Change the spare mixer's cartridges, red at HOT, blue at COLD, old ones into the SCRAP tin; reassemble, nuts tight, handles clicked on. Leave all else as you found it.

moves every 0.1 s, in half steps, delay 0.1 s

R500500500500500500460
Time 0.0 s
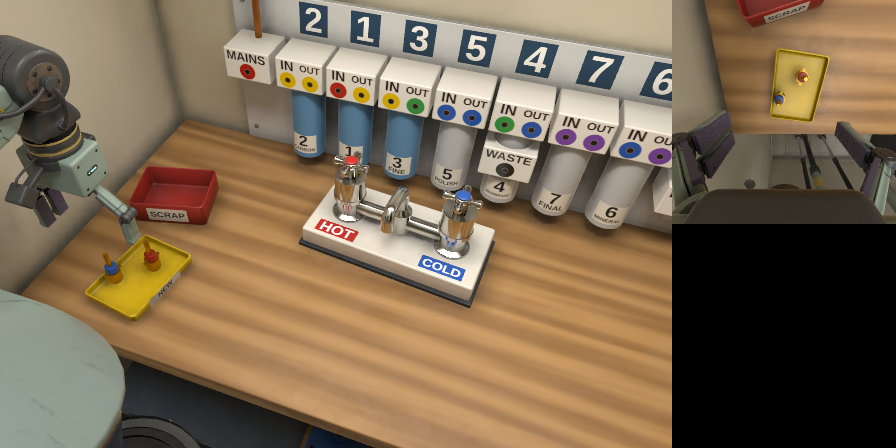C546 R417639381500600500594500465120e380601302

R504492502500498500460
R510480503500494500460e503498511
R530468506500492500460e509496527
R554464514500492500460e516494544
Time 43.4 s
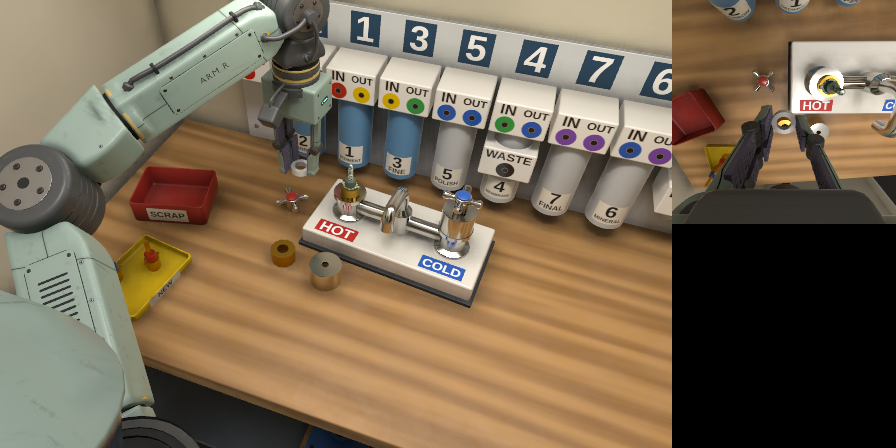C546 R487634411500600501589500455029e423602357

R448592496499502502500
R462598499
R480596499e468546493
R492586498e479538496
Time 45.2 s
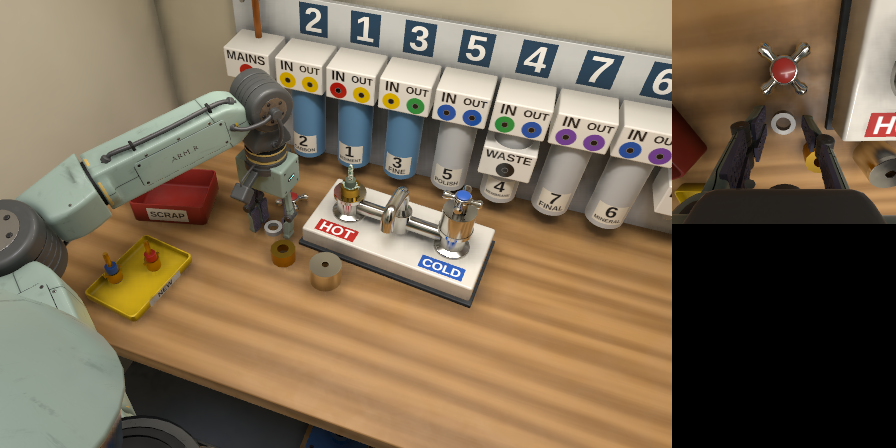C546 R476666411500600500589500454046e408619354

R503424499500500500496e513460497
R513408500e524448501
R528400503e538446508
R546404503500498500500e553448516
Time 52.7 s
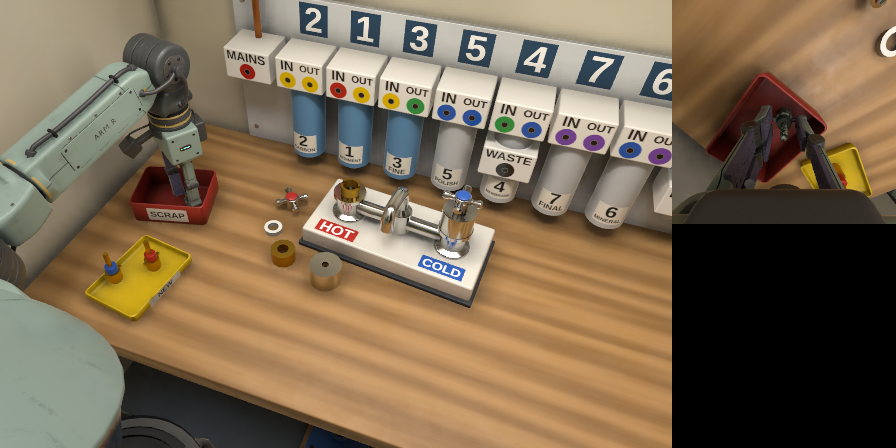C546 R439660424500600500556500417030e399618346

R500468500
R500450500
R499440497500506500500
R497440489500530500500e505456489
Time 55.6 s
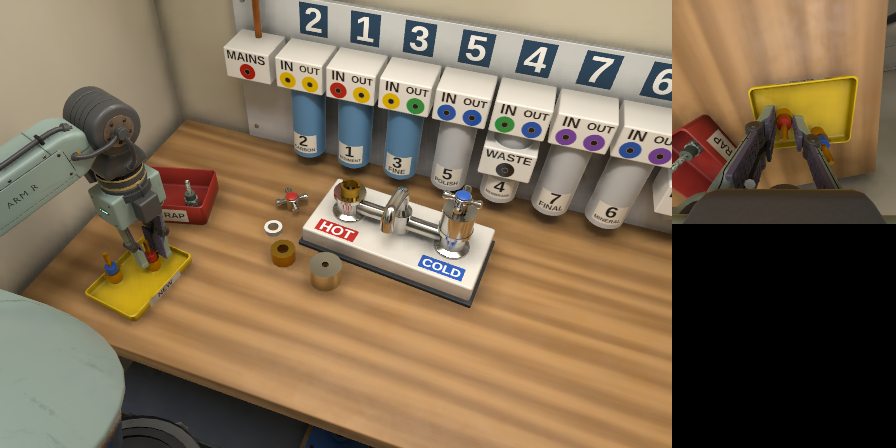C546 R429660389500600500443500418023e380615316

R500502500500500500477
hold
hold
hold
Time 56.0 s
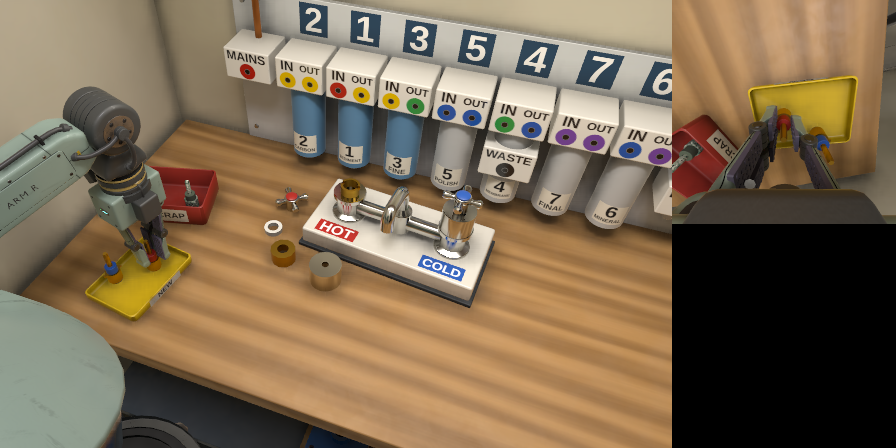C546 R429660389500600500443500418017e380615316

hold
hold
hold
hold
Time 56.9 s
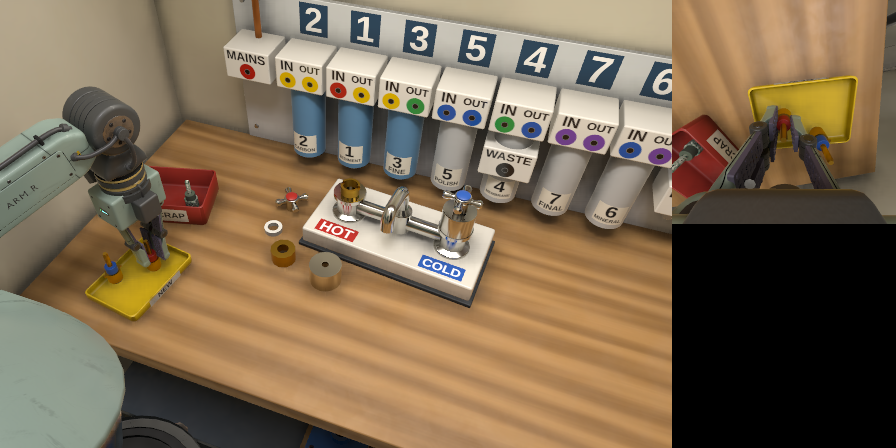C546 R429660389500600500443500418016e380615316

R515434505500478500500e517454506
R533432510500470500500e526450520
R554434517500464500500e535450533
R572442521500462500500e543448542
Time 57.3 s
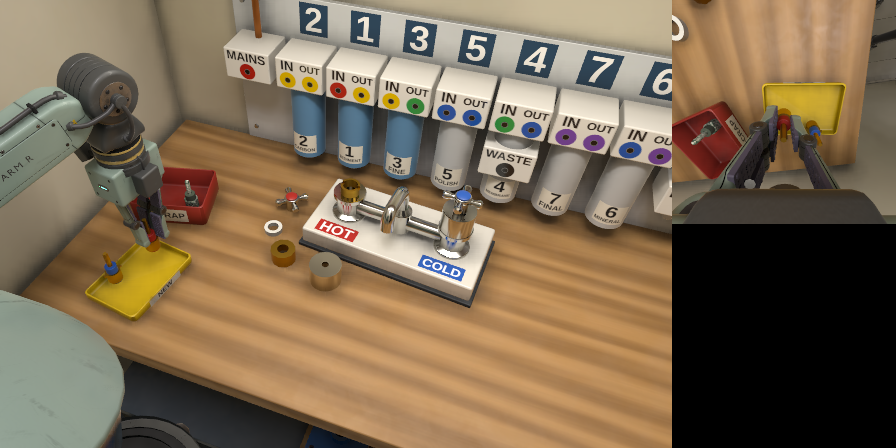C546 R433648390500600500455500411016e383607318

R584452525500464500500e547468558
R589464528500464500500e546488564
R594472528500464500500
R596480527500462500500
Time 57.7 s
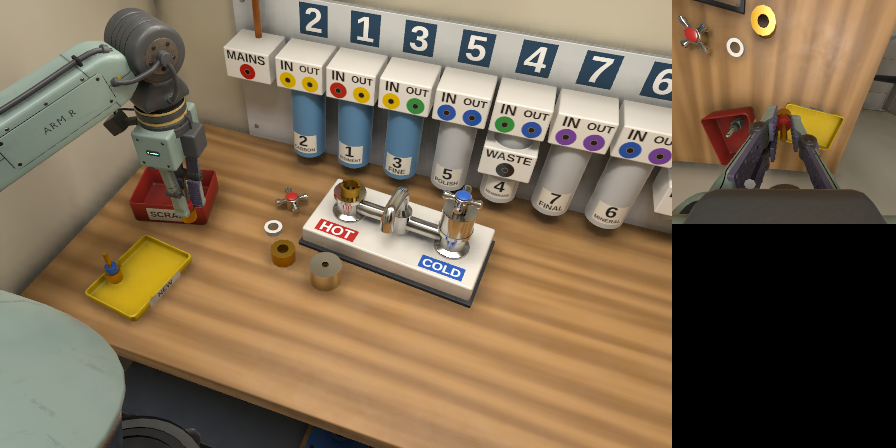C546 R449637395500600500480500402015e393599329

R595488526503464499500
R597494529503462499500
R599498530501462498500e566500560
R597500529500464500500
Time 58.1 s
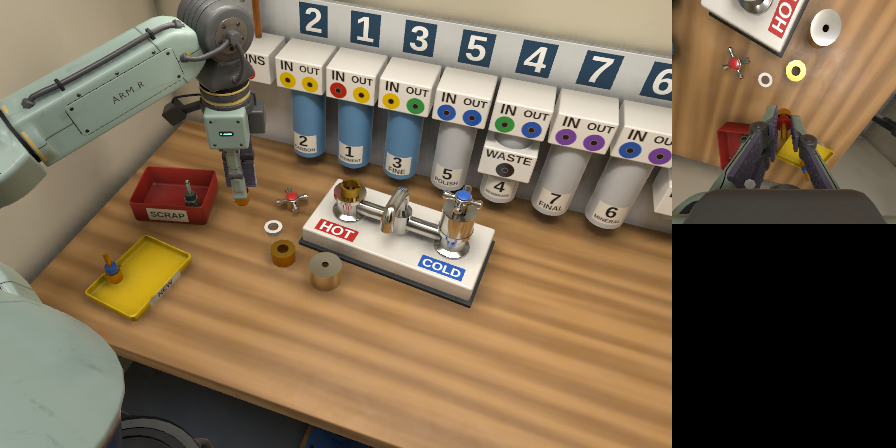C546 R470634401500600500507500400015e406595341

R595502528500464500500
R595500528503462499500e574500549
R592500527503464499500e574512549
R584500525501466498500
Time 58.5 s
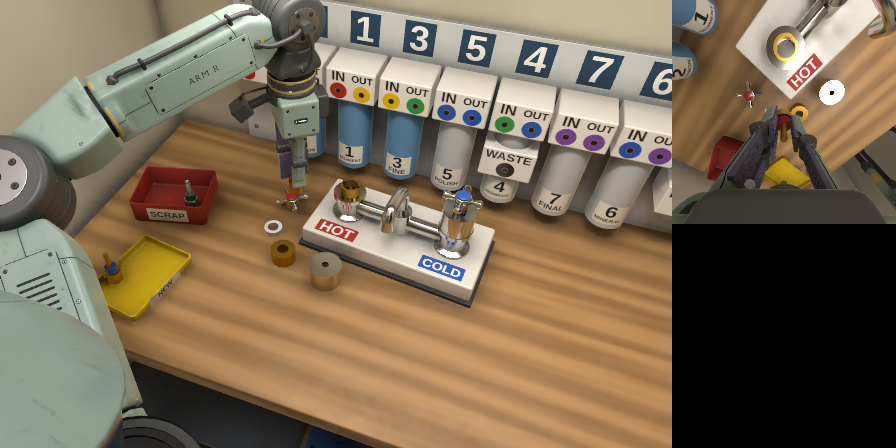C546 R490634407500600499534500406015e422595353

R574500522500468500500
R553500516502480501500
R537500510
R521500506
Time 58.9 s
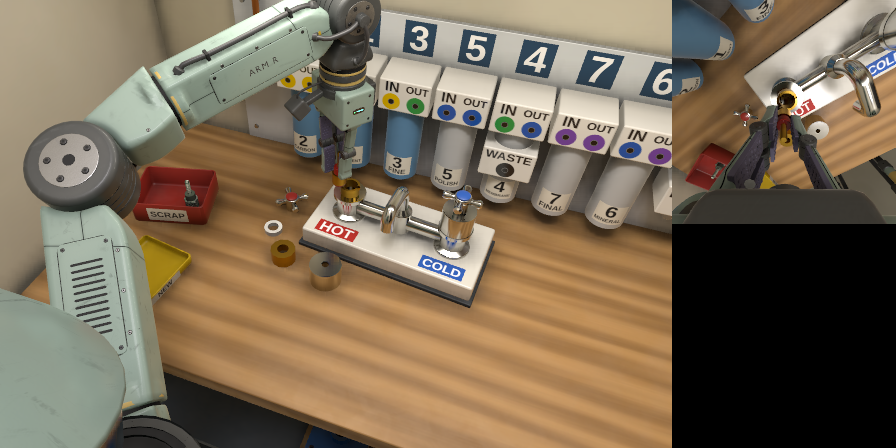C546 R506634411499600499553500415015e436596360

R513500505
hold
hold
hold
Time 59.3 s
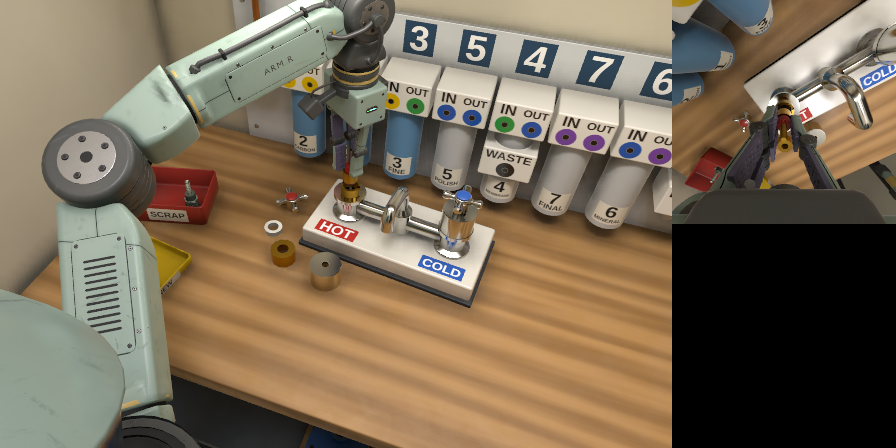C546 R509634412499600500553500415015e439596361

R500502500
R500504500500498500500
R500510500500488500500
R500514500501478498500
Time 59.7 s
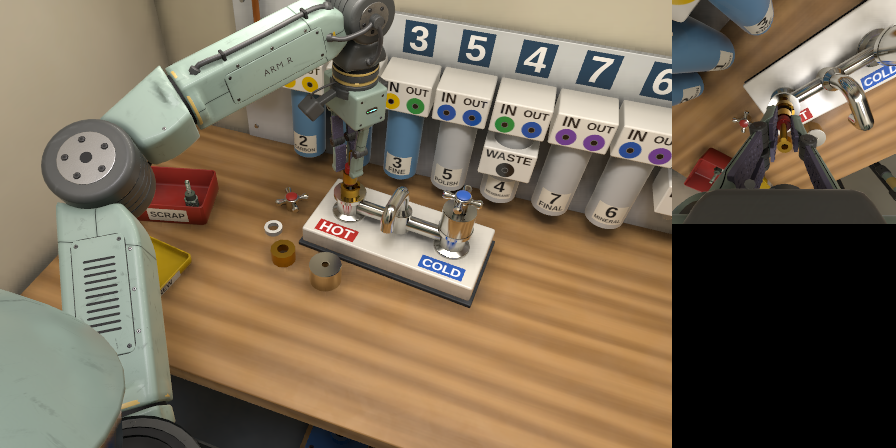C546 R509635412499600500554500416015e439596361

R500514500501472498500e496496498
R498512499500468500500e498490495
R500510500500466500500
R500512500498466499500
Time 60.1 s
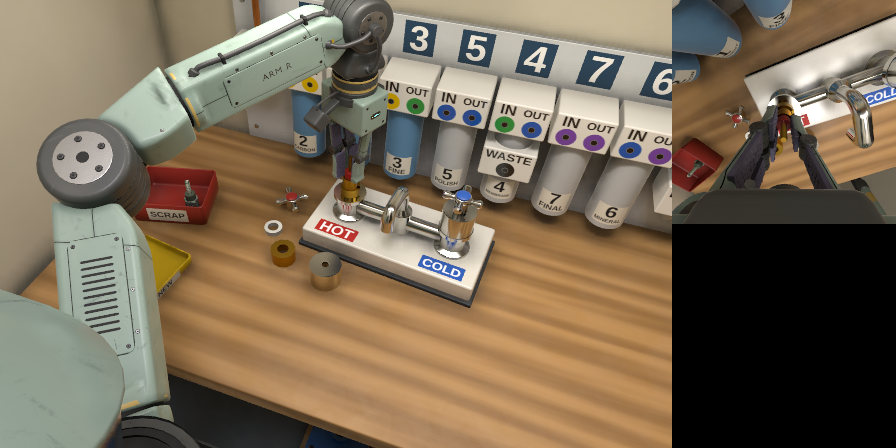C546 R509638412500600500570500429015e438596360

R500512500498466499500e497512505
R500514500500466500500e495522509
R500516500500470500500
R500514500500476500500
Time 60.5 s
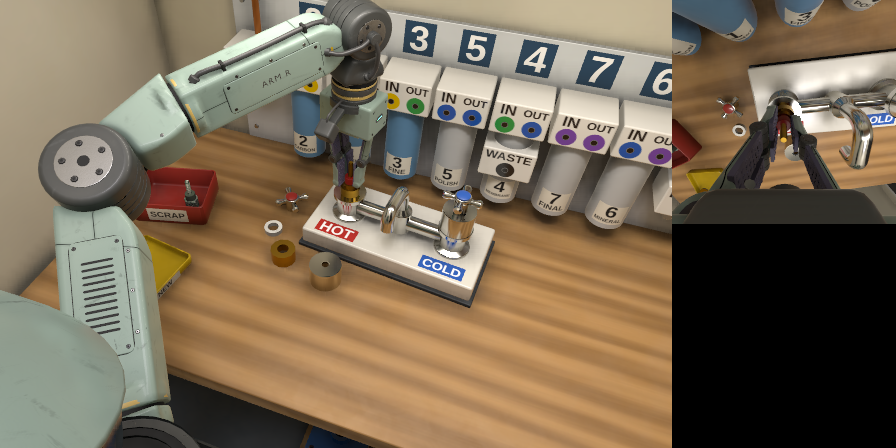C546 R509641412500600500586500448015e437598361

R500510500500480500500
R500506500500484500500
hold
hold
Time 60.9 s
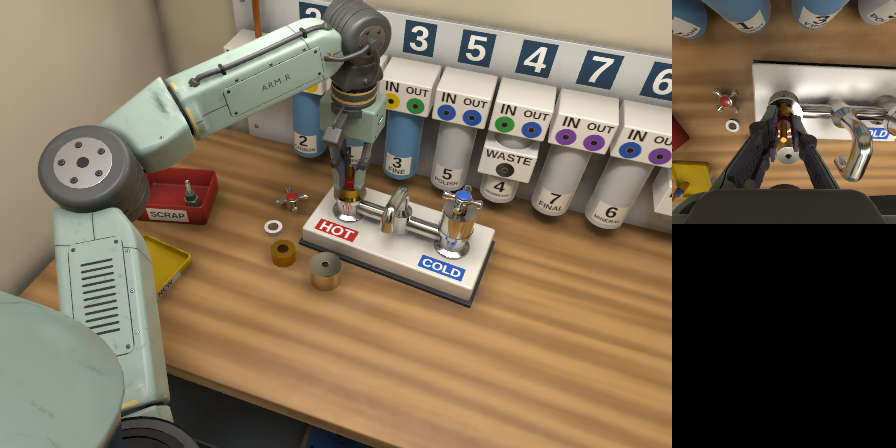C546 R509642412500600500592500460015e437599361

R500500500
R500498500500498500514
hold
hold
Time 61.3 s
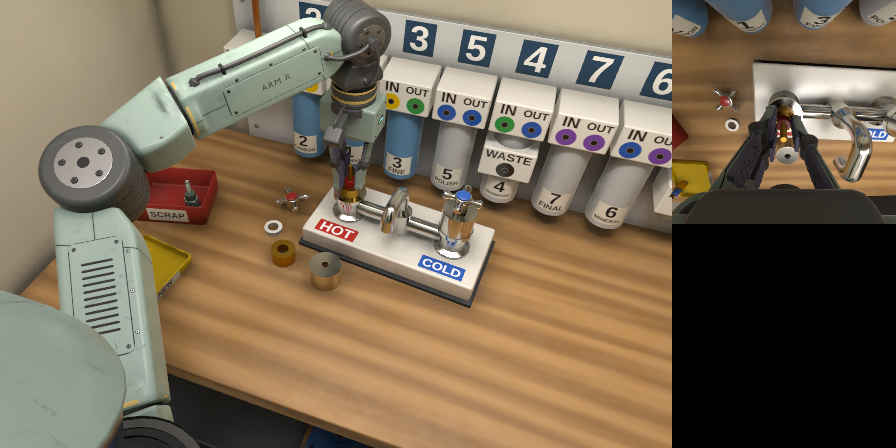C546 R509642412500600500592500461020e437599361

R500498500
hold
hold
hold
R500486500
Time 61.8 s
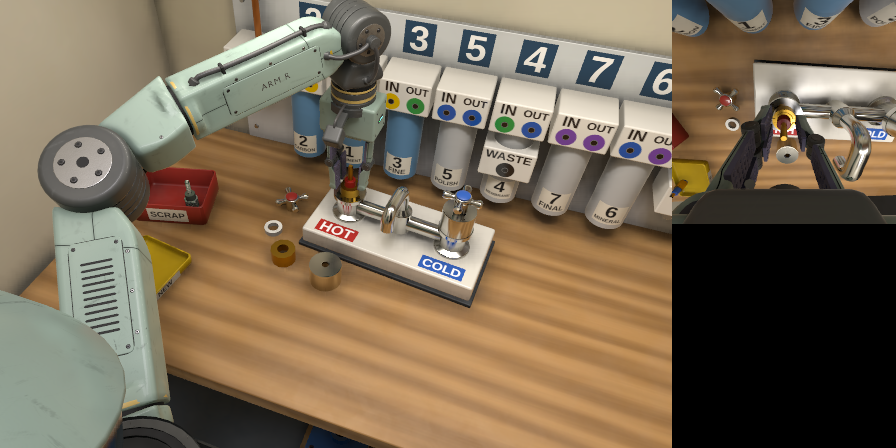C546 R509641412500600500592500461030e437599361

R500468500
R501448498
R498440499e516472490
R487450500500502500500e505474489
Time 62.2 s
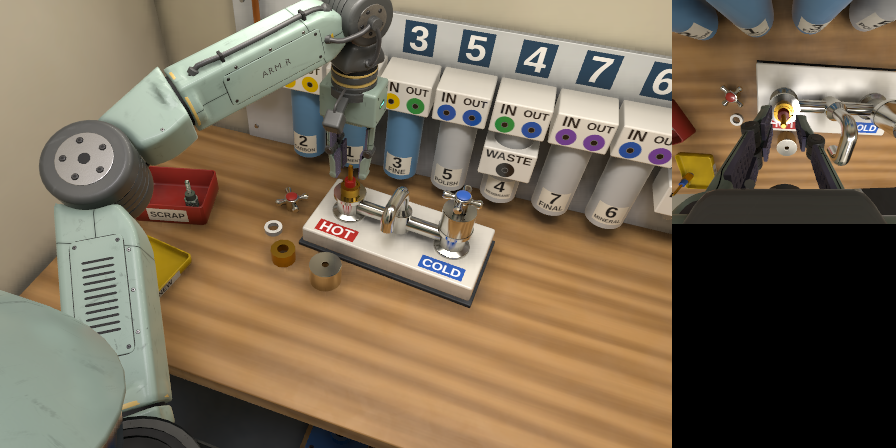C546 R509634412500600500592500461030e438597360

R471466499500504500516
R445488497500504500500
R423508497500504500500
R408530496500504500500e422512476
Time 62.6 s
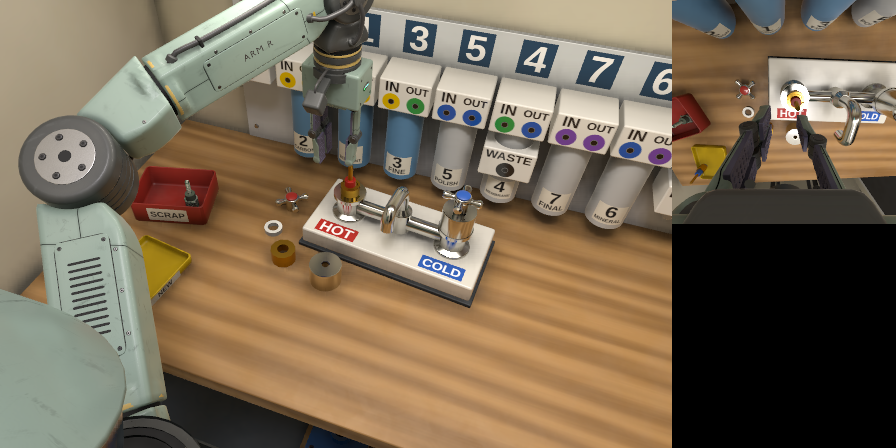C546 R501628412500600500591500458036e435593358

R408548496499504502500e420520473
R416566493499504502500e425530475
R431578494500506500500e434538480
R448584496e446540486
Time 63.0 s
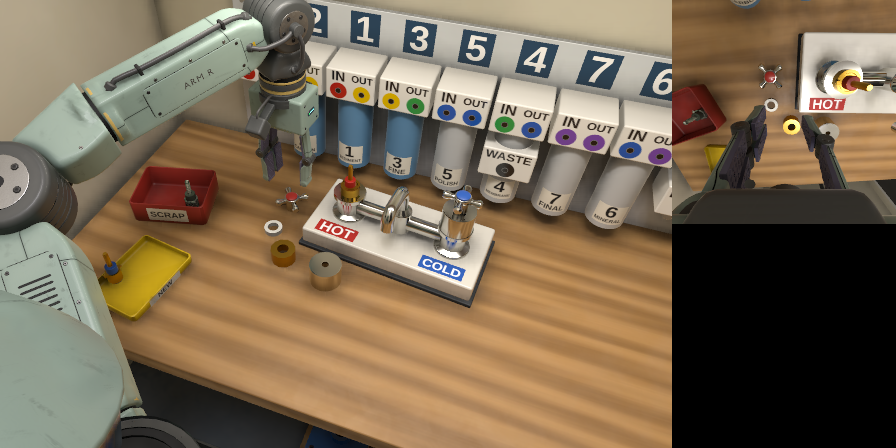C546 R483639411500600500590500456046e419597353

R467578499498504499500e463536493
R482562500e479530498
R494542499
R496526498
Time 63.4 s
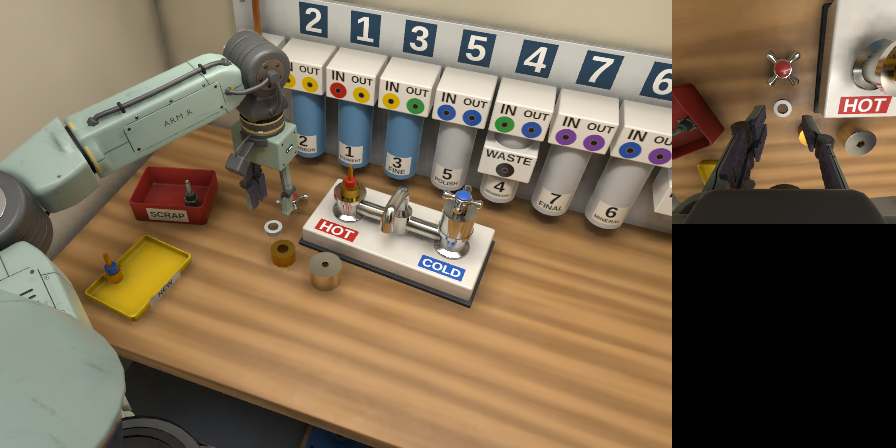C546 R476654411501600500588499453046e410605350

R498514499
hold
hold
hold
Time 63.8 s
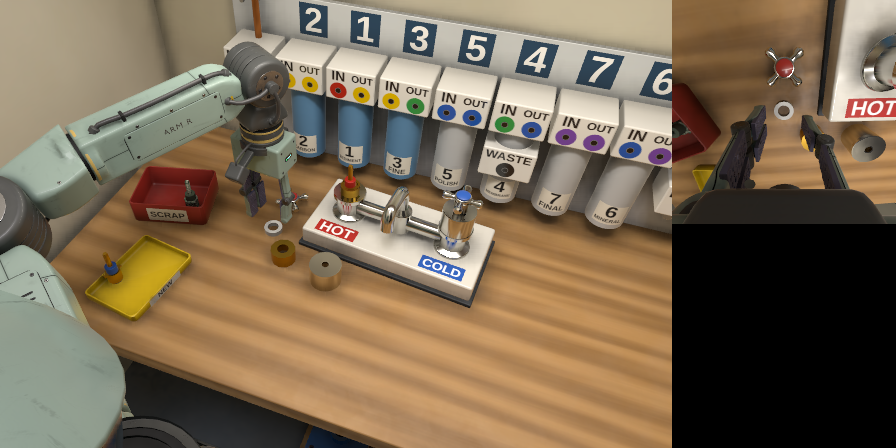C546 R476657410500600500588500453046e409607351

R502510501
R502522501
R500534500
R499536502
R499532502
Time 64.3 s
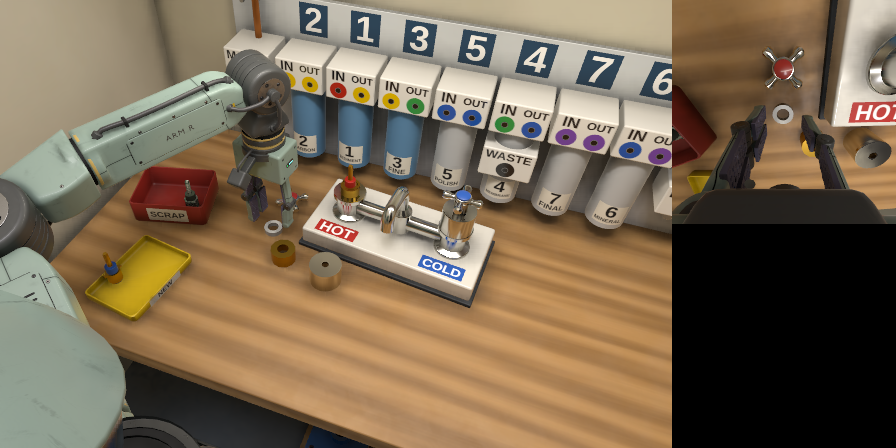C546 R476661411500600500588499453046e409609351

R500522500
R500514500e498500499
R500508500
R500504500
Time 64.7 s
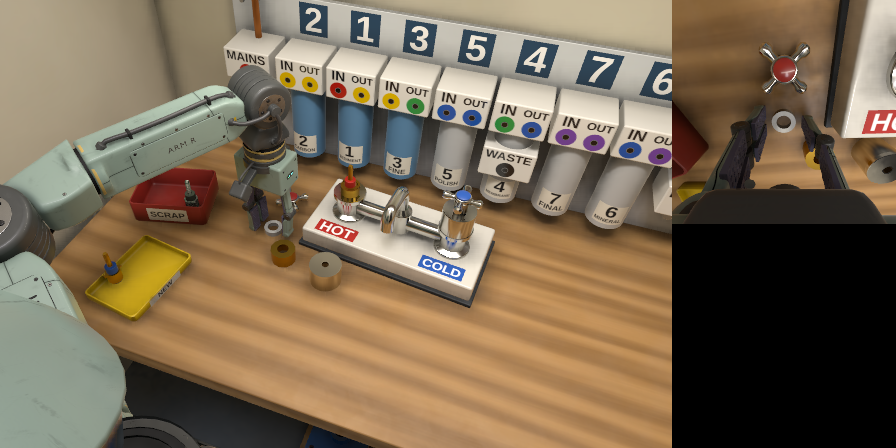C546 R476666411500600500588499453046e408612352

hold
R500500500502500501460
R500500500502500501460
R500500500500500500460
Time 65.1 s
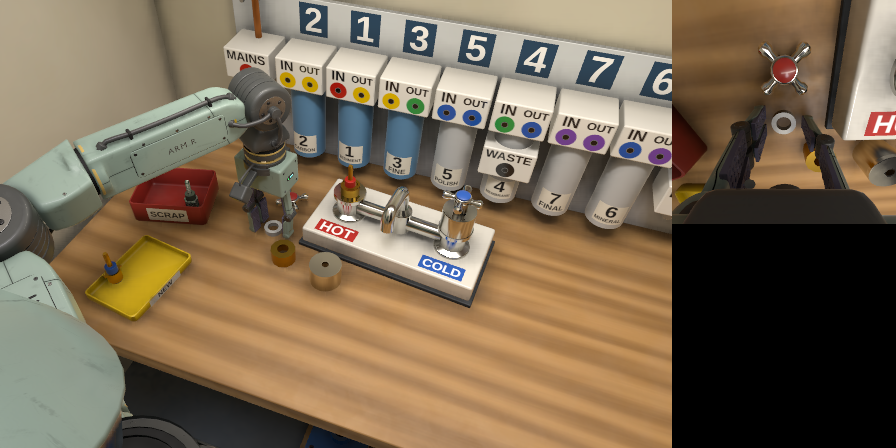C546 R476666411500600500588500453045e408611351

R500500500498500499460
hold
hold
hold
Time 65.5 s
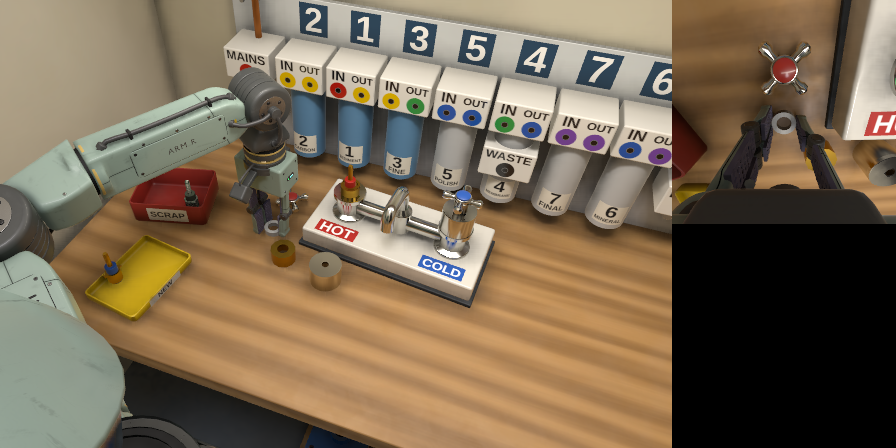C546 R476666411500600500588500453029e408612351

hold
hold
hold
R500484500
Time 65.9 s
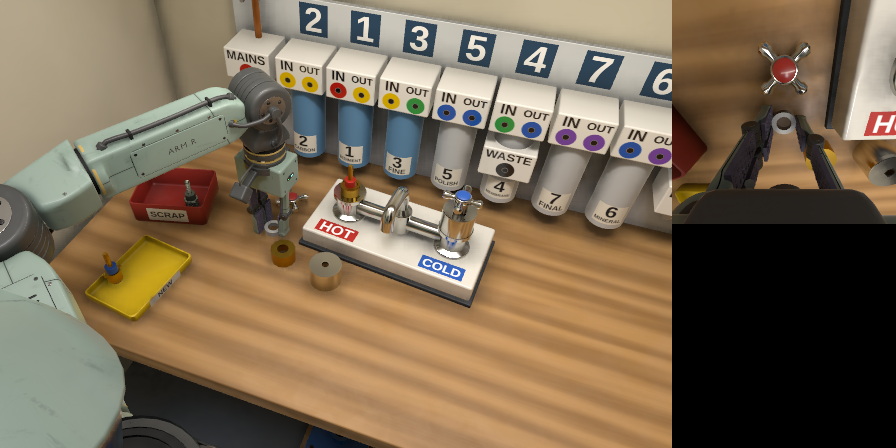C546 R476666411500600500588500453029e408612352

R500466500
R500442500
R503424499e513464496
R513406500e526450498
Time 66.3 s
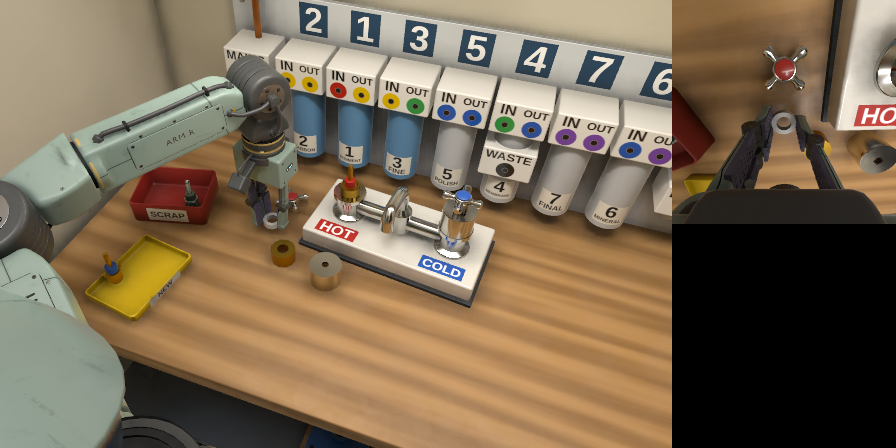C546 R476660411500600500589500453029e409609351

R526398502500498500500e538448504
R546406503e551452510
R561416504
R576436505501498503500
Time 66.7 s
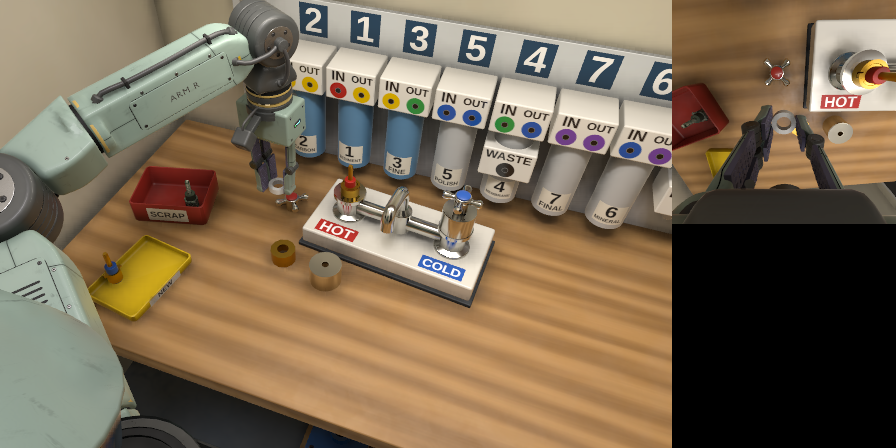C546 R481640411501600500589499454029e416599352

R586452503
R588476504500498500500
R580492505e563492521
R561500504
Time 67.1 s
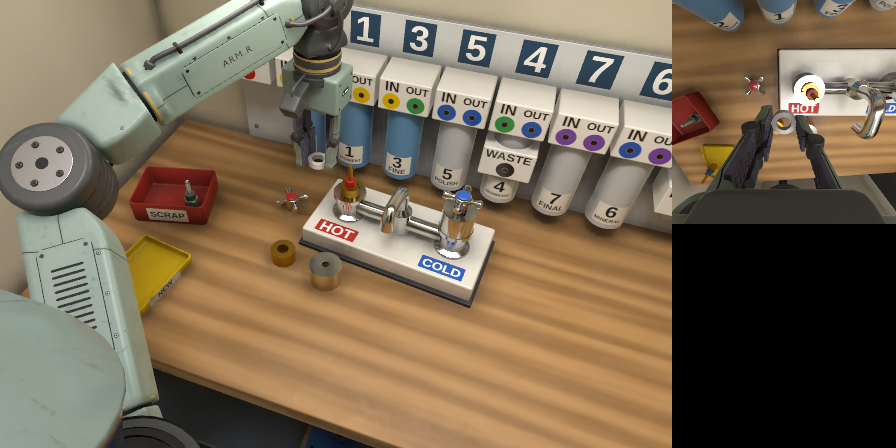C546 R498629412499600500589500455029e432594357

R541500503
R523500503
R513500502
hold
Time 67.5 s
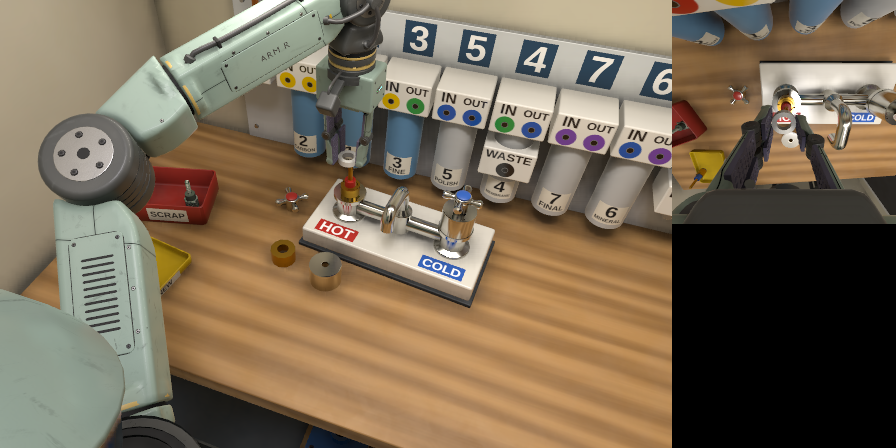C546 R508629412500600500590500456029e440594360

R503502499
hold
R500500500
R500502500
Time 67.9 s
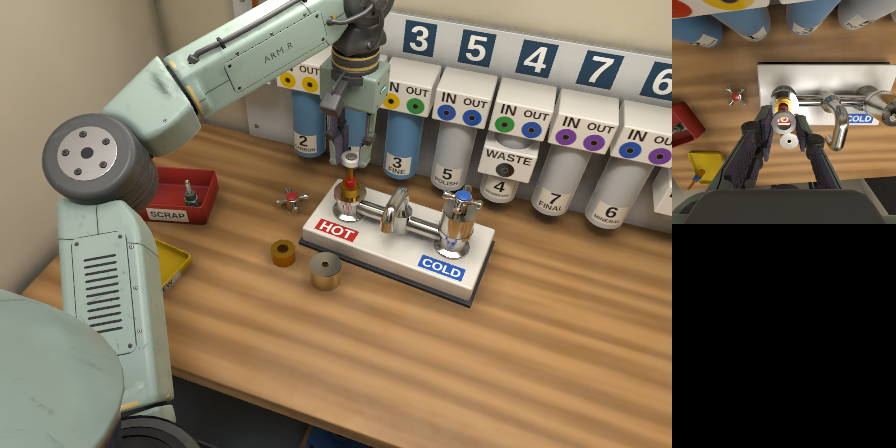C546 R509629412500600500590500455029e440594360

R500514500
R500528500
R499540502
R499544502e487512503
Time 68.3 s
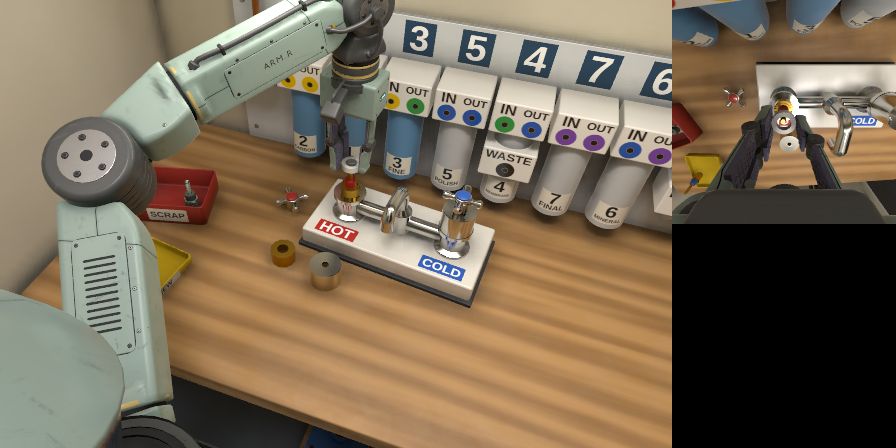C546 R509634412500600500590500455029e439596361

R500540500e488510501
R500530500
R500520500
R500512500
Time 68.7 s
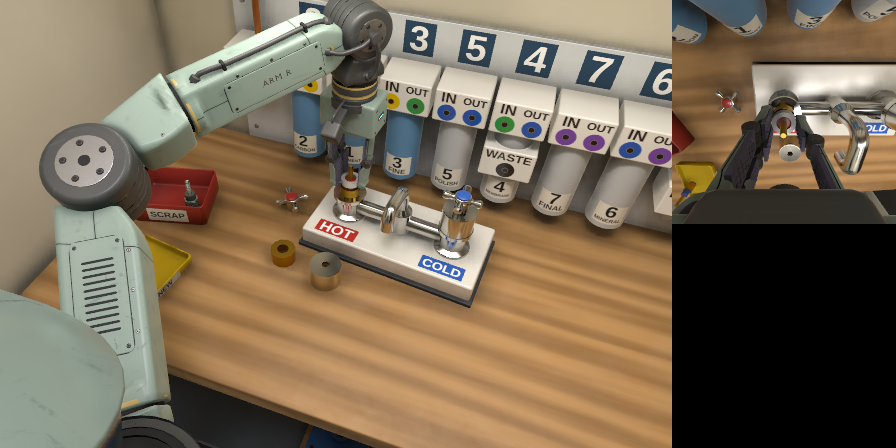C546 R509641413500600500590500455029e437598361

hold
R500502500
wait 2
R500502500500500500517
hold
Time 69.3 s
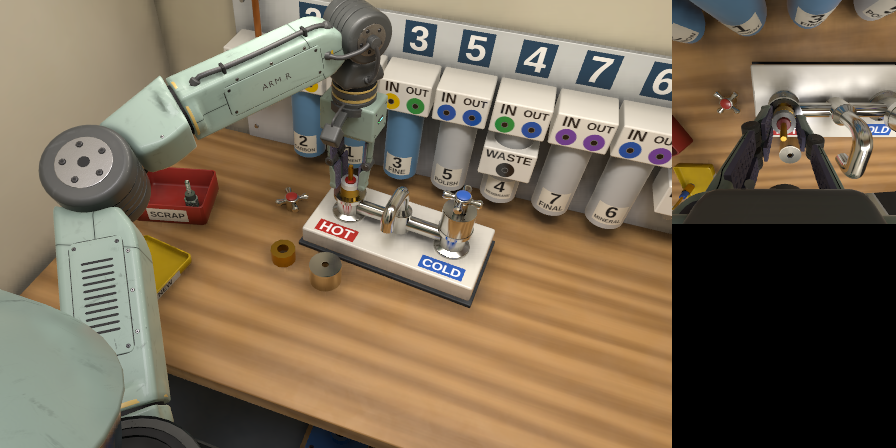C546 R509641412500600500590500455029e437599361

hold
hold
hold
hold
